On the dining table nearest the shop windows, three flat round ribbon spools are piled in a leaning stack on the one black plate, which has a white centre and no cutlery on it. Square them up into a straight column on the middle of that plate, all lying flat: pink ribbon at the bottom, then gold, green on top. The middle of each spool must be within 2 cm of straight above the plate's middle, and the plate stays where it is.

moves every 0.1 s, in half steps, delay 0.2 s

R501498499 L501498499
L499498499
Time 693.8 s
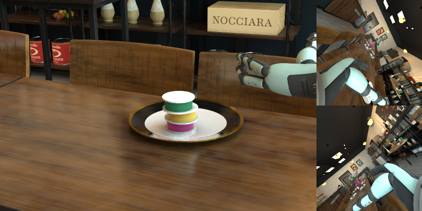C520 R612543562407492463464489593081t513490603i518589604m503590605e733547548 L544551423500483598595469494081t513510603i518411604m503411605e604579322

L492502500500498500500
R503496500 L476508501499496499500e483518514
L457516505499496496500e473528523
L443524513499496496500e460534533
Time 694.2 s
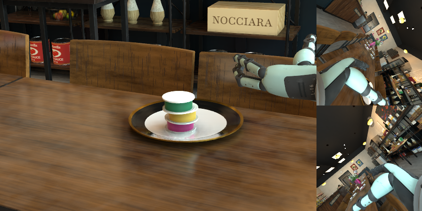C520 R612543562407492463464489593081t513490603i518589604m503590605e733547548 L541552423499483599595469496081t513510603i518411604m503411605e603581323

L434534524494496494500e450538543
L427546542490498493500e438538557
L426552565487502493500e426534571
L432560590480506494500e416528586
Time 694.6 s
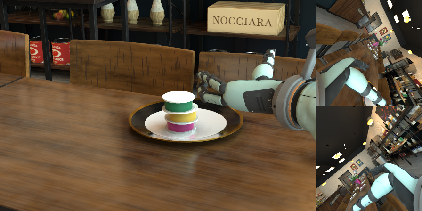C520 R612543562407492463464489593081t513490603i518589604m503590605e733547548 L527560429496487599594465499081t513510603i518411604m503411605e592588333

L441562615472512494500e409516598
L456560636465516498500
L473556651459520503500
L490550654452524510500e414462621
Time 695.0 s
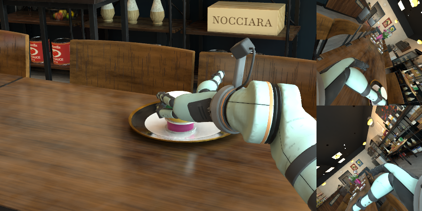C520 R612543563407492463464489593081t513490603i518589604m503590605e733547548 L514575454506506600592461497081t513510603i518411604m503410605e573592354

L502542647447526517500e422444621
L506530630446524524500e437432619
L506520610444522528500e451424614
L504510588447518531500e465422603
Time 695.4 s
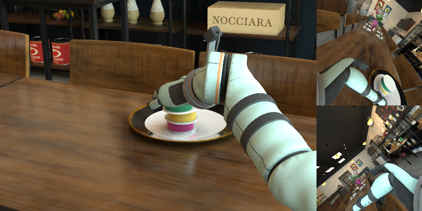C520 R612543563407492463464489593081t513490603i518589604m503590605e733547548 L513586486521543588595471492081t513510603i518411604m503410605e556581380

L500498566451512533500e475424590
L495490547458508532500e486430575
L491486531465506528500e494442561
L491482520474504522500e499456545
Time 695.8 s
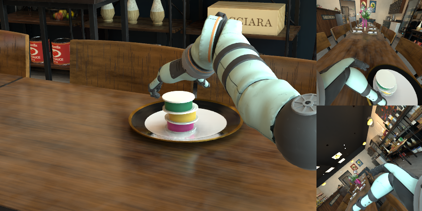C520 R613543563407492463464489593081t513490603i518589604m503590605e733547548 L513589502515575564599490489081t513510603i518411604m503410605e551565400

L494486508484502515500e499472528
L497492503
L499494499499500501500
hold
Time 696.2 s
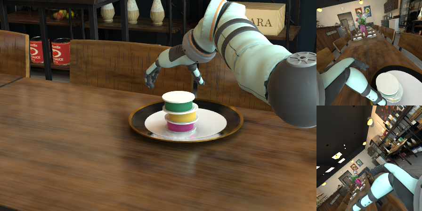C520 R613543563407492463464489593081t513490603i518589604m503590605e733547548 L511587505507584553599500487081t513510603i518411604m503410605e550559406

L503496497
hold
L504510507
L507528524
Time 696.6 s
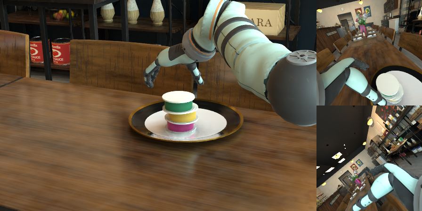C520 R613543563407492463464489593081t513490603i518589604m503590605e733547548 L511587505507585553599500487081t513510603i518411604m503410605e550558406

L509542536
L508548537
L508544528
L507534519
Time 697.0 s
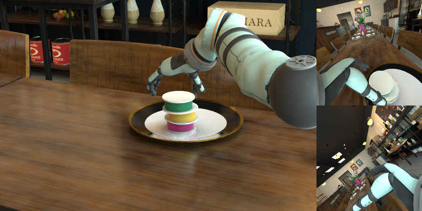C520 R612543563407492463464489593081t513490603i518589604m503590605e733547548 L512596512507585553599499487081t513510603i518411604m503410605e553563413

L504520510
R502496496
hold
hold
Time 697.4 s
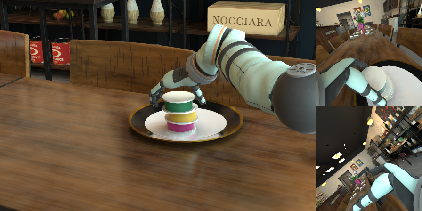C520 R612543563407492463464489593081t513490603i518589604m503590605e733547548 L513602515507585553599500487081t513510603i518411604m503410605e554566416

hold
hold
L502496496
L503494494
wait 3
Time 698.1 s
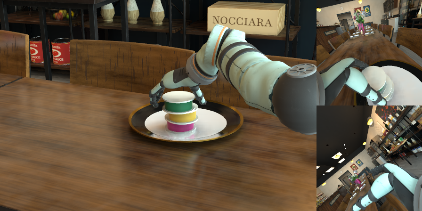C520 R612543563407492463464489593081t513490603i518589604m503590605e733547548 L513601515507585553599500487081t513510603i518411604m503410605e554566416

Lt500495501i500505501m500505500
Lt500490501i500510501m500511500
Lt500489501i500512501m500512500
Lt500488500i500512500m500512500
Lt500497500i500499500m500501500
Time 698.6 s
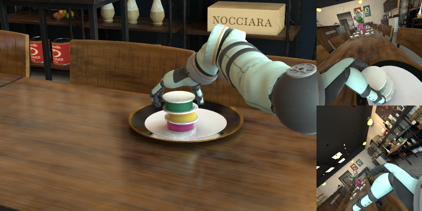C520 R612543563407492463464489593081t513490603i518589604m503590605e733547548 L513601515507585553599500487068t513501605i518421606m503420605e554566416

Lt500495501i500502501m500499500
Lt501489501i500507501m500501500
Lt501485501i500512501m500504500
L500492497
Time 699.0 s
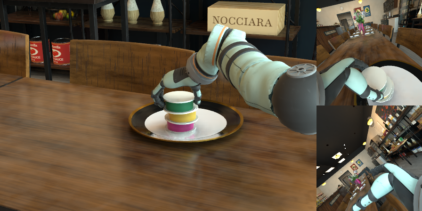C520 R612543563407492463464489593081t513490603i518589604m503590605e733547548 L513601515507585553599500487062t513497605i518422606m503423605e554566416

L500486497t501486500i499513500m500503500
L503478497i499514500m500503500
L503468497
L502470496t501486499i499513500
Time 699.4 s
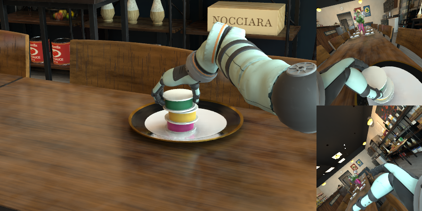C520 R612543563407492463464489593081t513490603i518589604m503590605e733547548 L513599515507585553599500487058t513496605i518423606m504426605e554565416

hold
L501494499
L501496499
hold
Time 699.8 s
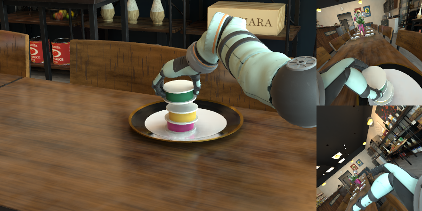C520 R612543563407492463464489593081t513490603i518589604m503590605e733547548 L513596515507585553599500487057t513495605i517424606m504427605e554563416

L493498487500498500500
L474500470500494500500
L456504454501490501500e493498476
L443506441501488501500
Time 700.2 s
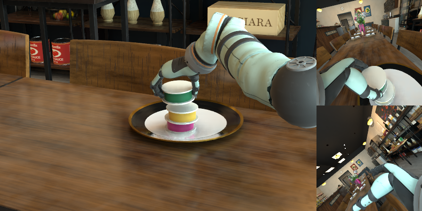C520 R612543563407492463464489593081t513490603i518589604m503590605e733547548 L510596512506585553599500489057t513495605i517424606m504427605e553563414

L439510434500486500500
L438518432500486500500
L442530439500486500500
L453544451500486500500
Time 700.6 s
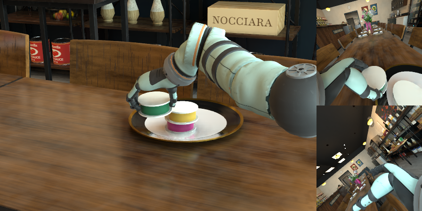C520 R612543563407492463464489593081t513490603i518589604m503590605e733547548 L496599498501584554600500499057t513495605i517424606m504427605e551564406

L468552464500490500500
L483552480501494501500
L495544489
L500532494
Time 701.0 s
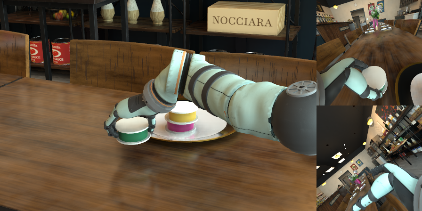C520 R612543563407492463464489593081t513490603i518589604m503590605e733547548 L488611491497584554600500507057t513495605i517424606m504427605e552569405

L500518497
hold
L503498497
hold
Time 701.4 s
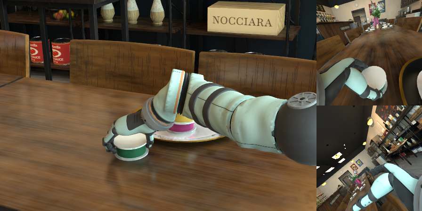C520 R612543563407492463464489593081t513490603i518589604m503590605e733547548 L488616491496584554600500507057t513495605i517424606m504427605e553572405

hold
Lt500492500i500507500m500501499
L501498499t500499500i500501500m500501500
Lt500501500i500499500m500499500
Lt500501500i500499500m500498500
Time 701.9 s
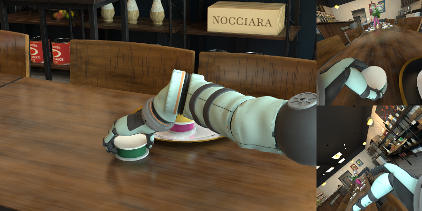C520 R612543563407492463464489593081t513490603i518589604m503590605e733547548 L488616490496584554600500507058t513496604i517423605m504427605e553572405

Lt500501500i500498500m500497500
Lt500502500i500498500m500497500
Lt500508500i500492500m500491500
Lt501512499m500489500
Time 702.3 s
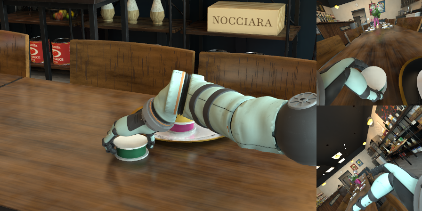C520 R612543563407492463464489593081t513490603i518589604m503590605e733547548 L488616491496584554600500507063t512498604i518421605m503424605e553572406

Lt500508499i500494499m500491500
Li500499500
hold
L502488496
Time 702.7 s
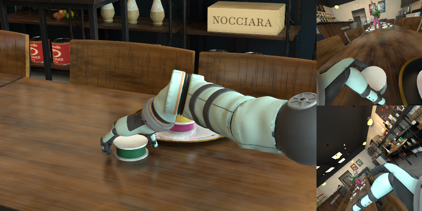C520 R612543563407492463464489593081t513490603i518589604m503590605e733547548 L488616491496584554600500507081t513509604i518412605m503414605e553572406

L502478496e494484500
L503464497
L504452502
L513444507500504500500
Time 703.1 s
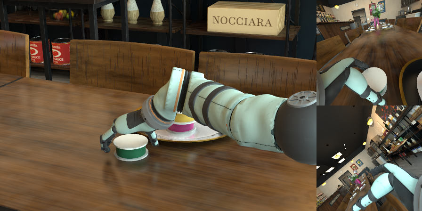C520 R612543563407492463464489593081t513490603i518589604m503590605e733547548 L488613490496584554600500507081t512509603i518412605m503413605e552569404

L527438516500510500500
L547446529499516499500
L567458544499518499500
L574472551500516500500
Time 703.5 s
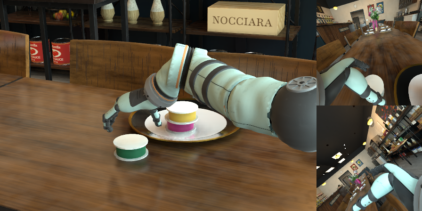C520 R612543563407492463464489593081t513490603i518589604m503590605e733547548 L492602493499584554600500502081t512509603i518412605m503413605e551565404

L574482551500516500500
L565492545500514500500e502496523
L552498534500512500500
L529498516
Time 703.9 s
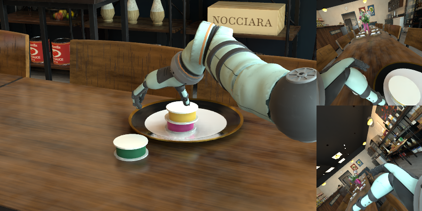C520 R612543563407492463464489593081t513490603i518589604m503590605e733547548 L508597505505585553599500490081t512509603i518412605m503413605e552564408

hold
hold
hold
L503512514
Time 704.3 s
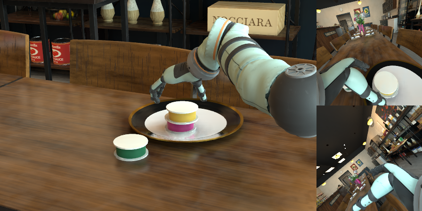C520 R612543563407492463464489593081t513490603i518589604m503590605e733547548 L513597508507585553599500486081t512509603i518412605m503413605e552564409

L506528530
L508536534
L506536530
L505530520
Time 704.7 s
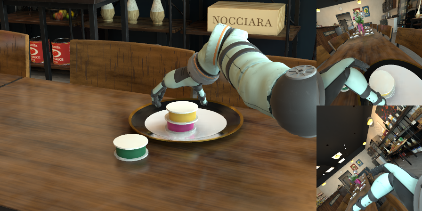C520 R612543563407492463464489593081t513490603i518589604m503590605e733547548 L514603514508585552599500486081t512509603i518412605m503413605e554566415

L505524511
L504512504
L503500500501500499500
hold
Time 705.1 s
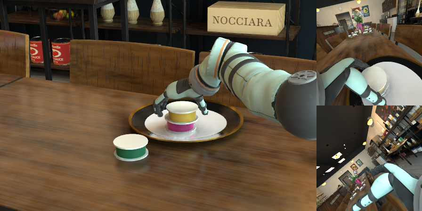C520 R612543563407492463464489593081t513490603i518589604m503590605e733547548 L514609518508585552599500486081t512509603i518412605m503413605e556569419

L500496497
hold
Lt500494501i500503501m500503500
Lt500488501i500508501m500508500
Lt500485501i500511500m500512500
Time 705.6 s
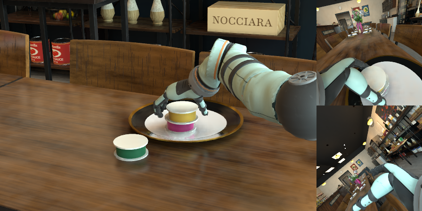C520 R612543563407492463464489593081t513490603i518589604m503590605e733547548 L514609518508585553599499485081t512508604i518413605m503413605e556569419

Lt500488500i500510499m500512500
Lt500499500i500498500m500499500
Lt501494500i500501501m500498500
Lt501488501i500506502m500501500
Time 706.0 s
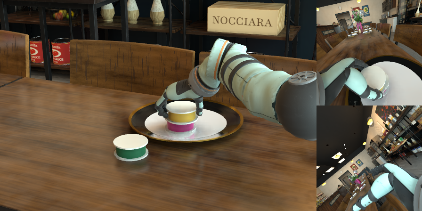C520 R612543563407492463464489593081t513490603i518589604m503590605e733547548 L514609518508585553599499485061t512497604i518421605m503424605e556569419

Lt501486500i500510501
Lt501485499i500514500m500506499
L502490496
L503480497m500505500
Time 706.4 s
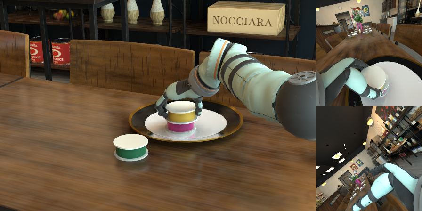C520 R612543563407492463464489593081t513490603i518589604m503590605e733547548 L514609518508585553599500486058t513493605i518421606m503424605e556569419

L501472499t501485499
L501468499
L502478496
hold
